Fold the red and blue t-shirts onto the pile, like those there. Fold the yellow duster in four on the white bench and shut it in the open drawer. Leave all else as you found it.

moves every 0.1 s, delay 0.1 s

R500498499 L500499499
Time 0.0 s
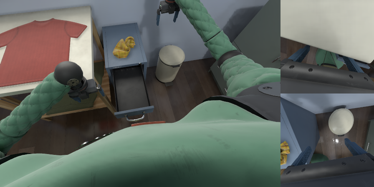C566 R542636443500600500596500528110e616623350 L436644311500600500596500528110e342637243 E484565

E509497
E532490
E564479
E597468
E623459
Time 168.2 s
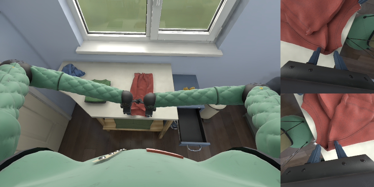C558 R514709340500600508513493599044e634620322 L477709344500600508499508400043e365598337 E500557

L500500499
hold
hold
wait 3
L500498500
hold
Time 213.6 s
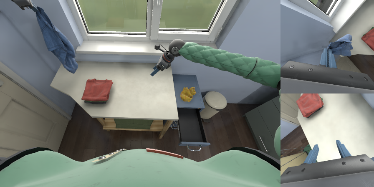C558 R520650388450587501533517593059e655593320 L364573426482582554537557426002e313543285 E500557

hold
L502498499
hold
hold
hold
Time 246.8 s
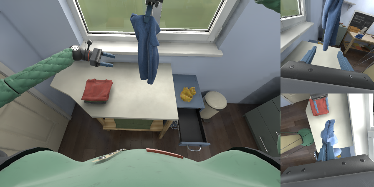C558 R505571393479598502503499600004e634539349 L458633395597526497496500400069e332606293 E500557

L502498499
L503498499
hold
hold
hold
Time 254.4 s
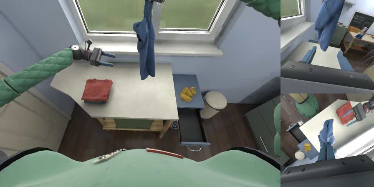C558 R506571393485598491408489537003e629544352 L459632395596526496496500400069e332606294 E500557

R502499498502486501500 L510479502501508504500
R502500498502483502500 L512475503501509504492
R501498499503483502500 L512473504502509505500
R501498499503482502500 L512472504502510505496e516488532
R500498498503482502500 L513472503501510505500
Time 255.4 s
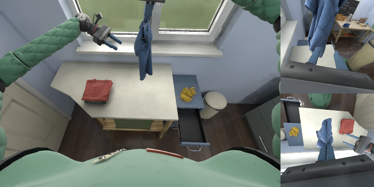C558 R506572393484598492405483474003e629547352 L470607399584542466462502408045e344595318 E500557

R501498498503483501500 L511474503501509505500
R501499498502485501500 L510478502501508505500
R501498498502489501500 L508482502501506503500
R501498498502492501500 L507486500501505502500
R501498498501495501500 L504491499
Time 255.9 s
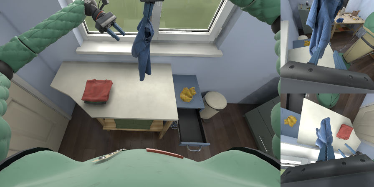C558 R505572392485598492417483447003e628548351 L475595401574550455448500415041e353587331 E500557

L502496499
hold
hold
hold
hold
hold
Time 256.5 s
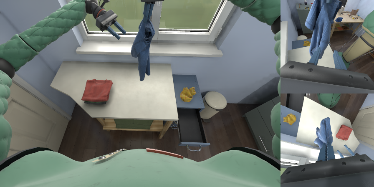C558 R506572392484598492418482446003e628549352 L476595402574550454447500415041e353587331 E500557

hold
hold
hold
hold
hold
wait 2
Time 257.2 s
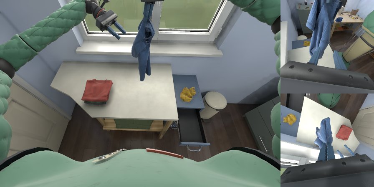C558 R506572392484598492418482446003e628549352 L475595402574550454447500415041e353587331 E500557

hold
hold
hold
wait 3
L502499496500496499500
L503500492499492498505
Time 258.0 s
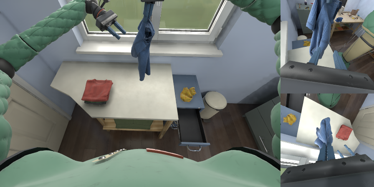C558 R506572392484598492418482446003e628549351 L476595402574550455448500415041e353587331 E500557

L504502489498489497500e490506488
L507504488498486496509
L511506489499484495500
R501499499 L514507490499484495503
L517509491498484495500
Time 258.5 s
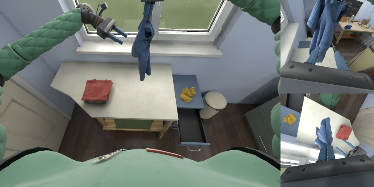C558 R506572393484598492418482446003e628549352 L479598397586543474470501404054e345591322 E500557

L519509493498485495500
L523510494499490497500
L526510494e513509510
L527509495e517508514
L522506497e516508513
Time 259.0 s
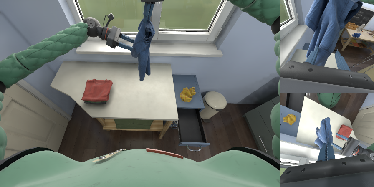C558 R506572393484598492418482446003e628549352 L491604394592538489488500401053e344596318 E500557

L512503498e511506508
L505500498e507504505
hold
hold
hold
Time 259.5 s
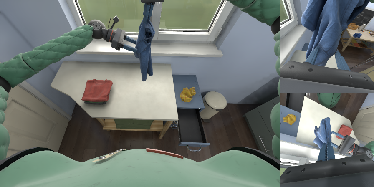C558 R505572393484598492418482446003e628549352 L495606393592538489488500401053e347597320 E500557

hold
hold
hold
hold
hold
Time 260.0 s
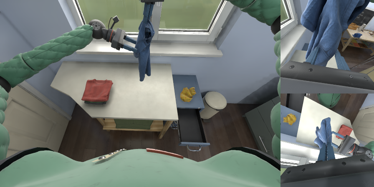C558 R506573393484598492418482446003e628549352 L495606393592538489488500401053e347597320 E500557

hold
hold
hold
hold
hold
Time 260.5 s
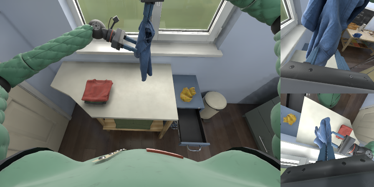C558 R506572393484598492418482446003e628549352 L495606393592538489488500401053e347597320 E500557

hold
hold
hold
hold
hold
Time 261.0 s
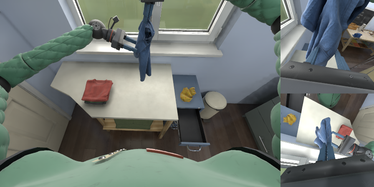C558 R506572393484598492418482446003e628549352 L495606393592538489488500401053e347597320 E500557

hold
hold
hold
hold
hold
L501498499503501500503
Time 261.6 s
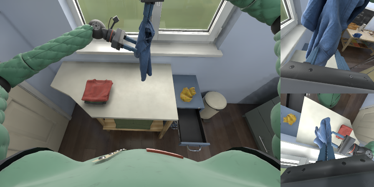C558 R506572393484598492418482446003e628549352 L495606393592538489488500401053e347597320 E500557

L501498500507503499505
L501499500510504499500
L502499500512505499508
L502498500513505498500
L502499500513505498500
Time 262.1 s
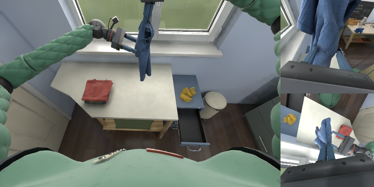C558 R506572393484598492418482446003e628549352 L495605394592538489481517403062e348600320 E500557

L502499500512505499500
L502498500511504499504e508505505
L502498500509503499500
L501498500506503499500
L501498499
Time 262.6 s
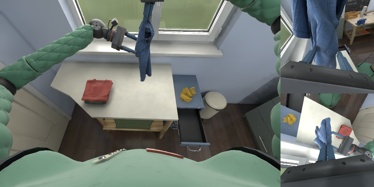C558 R506572393484598492418482446003e628549352 L496606395592538489474536410066e349602320 E500557

L501499498501500500500
hold
hold
hold
hold
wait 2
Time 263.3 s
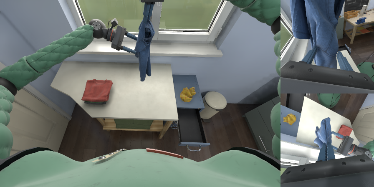C558 R506572393484598492418482446003e628549352 L495606395592538489474538411066e349603320 E500557

hold
hold
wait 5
L503498500501497498496
L504499502503492496490
L505500502504488494500
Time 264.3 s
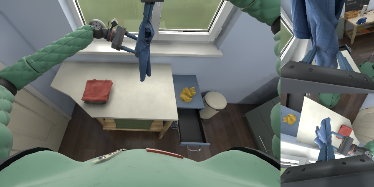C558 R505572393484598492418482446003e628549352 L496605395593536491476539411066e349603319 E500557

L506498501505487493490e498510491
L508499500504489494490
L508500499503491496490
L507501499501495498490
L505500499500499499490
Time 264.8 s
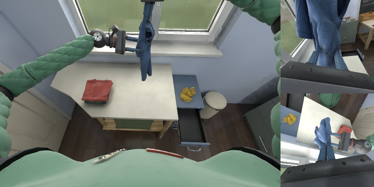C558 R506572393484598492418482446003e628549352 L499606396596526513499546411046e346606314 E500557

hold
hold
L501498498
L501498498501500500490
L501498498501500500490
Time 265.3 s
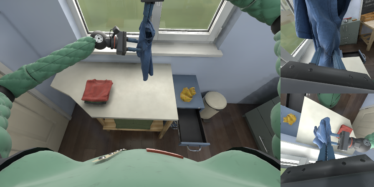C558 R505572393484598492418482446003e628549352 L500606396596525514500546411036e346607314 E500557

L501499498500500500490
L501499499500500500490
L502498499500500501490
L502498499500500501492
L501499499500500500493
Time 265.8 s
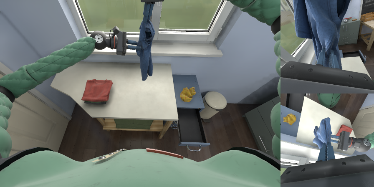C558 R506572393484598492418482446003e628549352 L500606396596526514500547412014e346607314 E500557

L501499498
hold
hold
hold
L501499499500500500490
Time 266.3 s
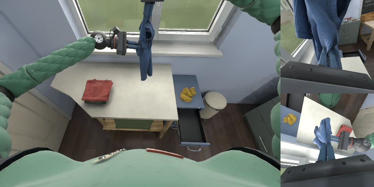C558 R506572393484598492418482446003e628549352 L500606396596525514500547412006e346607314 E500557

hold
hold
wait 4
L502498498
hold
hold
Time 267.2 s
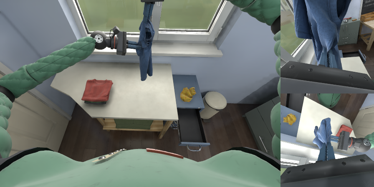C558 R506572393484598492418482446003e628549352 L500606396596525514500546411005e346607314 E500557

hold
hold
hold
hold
hold
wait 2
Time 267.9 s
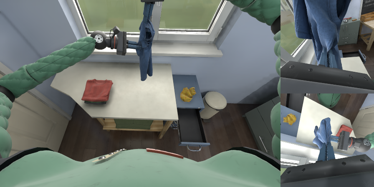C558 R506572393484598492418482446003e628549352 L500606396596525514500546411005e346607314 E500557

hold
hold
hold
R502499498500504500500 L499498499499500501500
R502500499499509499500 L496497499498499503500
R503501499498513499500 L493496499497499504500
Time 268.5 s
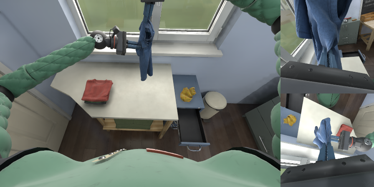C558 R506573393484598492414483452003e628549352 L499606396595527514500545411005e345606314 E500557

R504502499498516498500 L492495499495499505500
R506503500499517498500 L492495500495499505500
R506503501499518498500 L491496501495499505500
R507504501498518499500e501500499 L491495501495499505500e499487507
R507504502498518499500 L492495501495499505500e499487507
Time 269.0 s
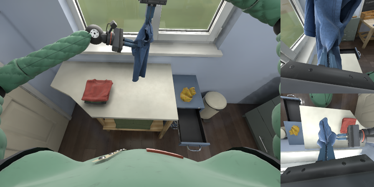C558 R508575394485599494403484483003e630548351 L494604397592537513498536407005e342597315 E500557

R507504503499518498500 L492495501495499505500e501490507
R507504502499518498500 L492496501495499505500e502492507
R507504502498517499500 L492495501495500505500e502492507
R507504503498518499500 L492495501495499505500e502491507
R508505503499518499500 L492495502496498507500e502487509
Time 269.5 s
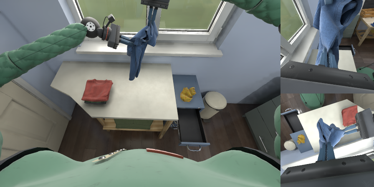C558 R511578396486599495402487517003e633548349 L488602398588546510497527404005e340590316 E500557

R508505503500518499500 L492496503498497509500
R509505504500518499500 L493495504499496511500
R510506506500518499500 L493495504499496511500
R511507507500518499500 L492495506498496511500
R511506507500518499500 L491496507498496511500
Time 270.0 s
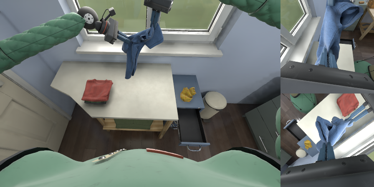C558 R515582399487599499412489547004e635549348 L484601401578561514498524403005e339582319 E500557

R512506508500518499500 L491495508499496512500
R513506508500518499500e501502499 L491496508499496512500
R513506509500518498500 L491496508498496512500
R513505509500518498500 L491496508498496512500
R513506509500518498500 L491497509499496512500
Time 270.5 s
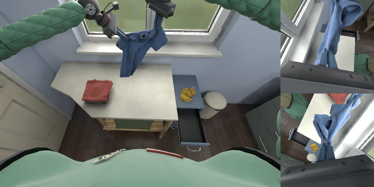C558 R520588404488599502433491574003e638551345 L480600406563576517501521402005e341573325 E500557

R513505510501518498500 L491495510499497513500
R513505511502518498500 L491496511499497515500
R513506511503518498500e499501501 L490496512500498517500
R514506512503518497500e498499502 L490496513500498518500e521479523
R514504513503517497500e496500503 L490496513499498518500
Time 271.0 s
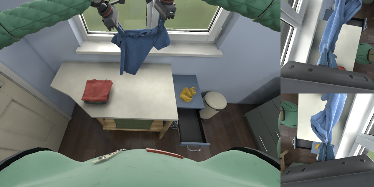C558 R525591411491599509462489592003e640550344 L476597412541589518500520402004e347563333 E500557

R513504513503517498500 L490494515499498518500
R514506513503517498500 L490497514500498519500
R514503514503517497500 L489495515500498518500
R509503512503515498500 L493496513500499515500
R507503509502512498500 L495496510500499512500e522487516
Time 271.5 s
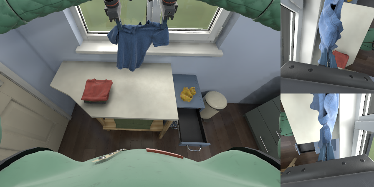C558 R531593418498599515493485599003e640550344 L471595421511598518498518402004e357552343 E500557

R506502507502508499500 L496497507500499509500
R503500503501504499500
R502499500 L498499499
L498498499500500501500
hold
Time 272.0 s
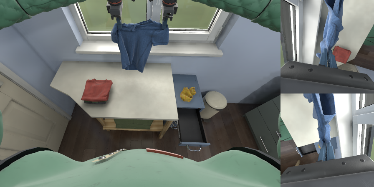C558 R532595421500599517503483598003e639551344 L470595423501598518497518402004e362548346 E500557

hold
hold
hold
hold
hold
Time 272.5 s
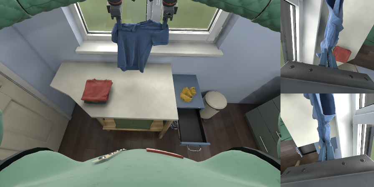C558 R532595421500599517503483598003e639551344 L470595424500598518497518402004e363547346 E500557

hold
hold
hold
hold
hold
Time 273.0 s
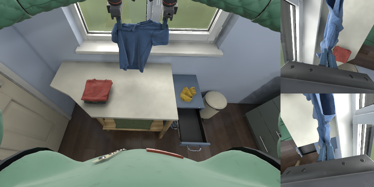C558 R532595421500599517503483598003e639551344 L470595424500598518497518402004e363547346 E500557

hold
hold
hold
hold
hold
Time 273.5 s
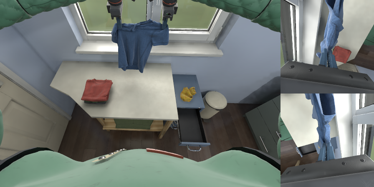C558 R532595421500599517503483598003e639551344 L470595424500598518497518402004e363547346 E500557

hold
hold
hold
hold
hold
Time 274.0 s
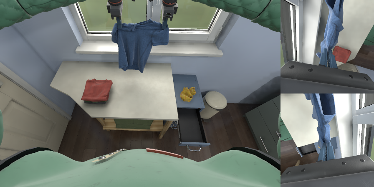C558 R532595421500599517503483598003e639551344 L470595424500598518497518402004e363547346 E500557

hold
hold
hold
hold
hold
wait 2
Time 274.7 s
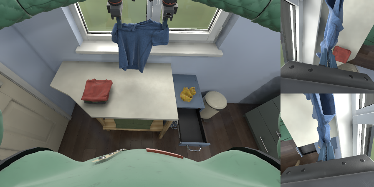C558 R532595421500599517503483598003e639551344 L470595424500598518497518402004e363547346 E500557

hold
hold
hold
L496499498500500500508
L493499499
L491499499
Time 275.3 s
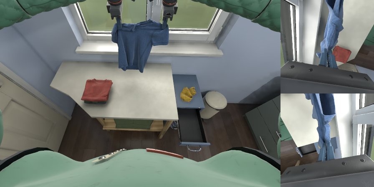C558 R532595421500599517503483598003e639551344 L470595424501598518497518402004e362548346 E500557

L492499499
hold
hold
hold
hold
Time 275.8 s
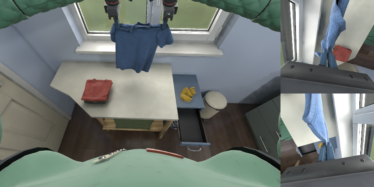C558 R532595421500599517503483598003e639551344 L467595424501598518497518402005e360548345 E500557

hold
hold
hold
hold
hold
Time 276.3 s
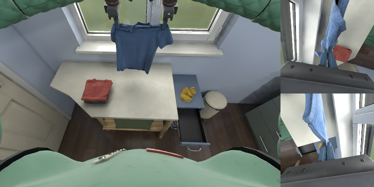C558 R532595421500599517503483598003e639551344 L467595424500598518497518402005e360548345 E500557

hold
hold
hold
hold
hold
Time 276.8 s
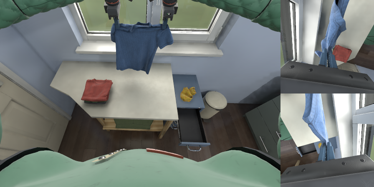C558 R532595421500599517503483598003e639551344 L467595424500598518497518402005e360548345 E500557

hold
hold
hold
hold
hold
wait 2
